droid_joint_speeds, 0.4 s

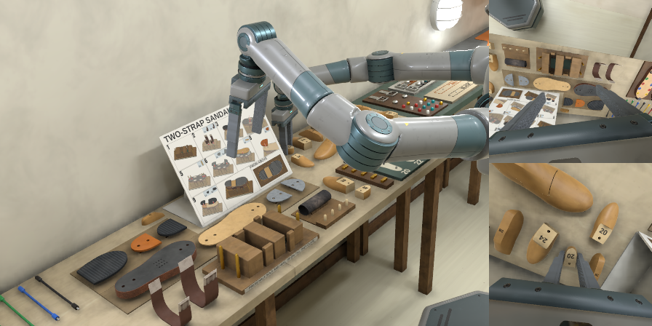R joints 83 12 -88 41 -96 85 -149, 804 -154 2, 0 0 -100, 2 100 0, 31. L joints 115 60 -84 82 -86 108 -157, 623 501 365, 20 0 -98, 0 100 0, 128. Torso joints 624. Base. Camera -21 1701 1001, 42 -78 -46, -89 -44 -8

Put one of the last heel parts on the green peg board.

[0.04, 0.02, 0.01, 0.05, 0.01, 0.04, 0.03, 1.00, 0.00, 0.00, 0.00, 0.00, 0.00, 0.00, 0.00, 0.00, 0.000, 0.000, 0.000, 0.000]
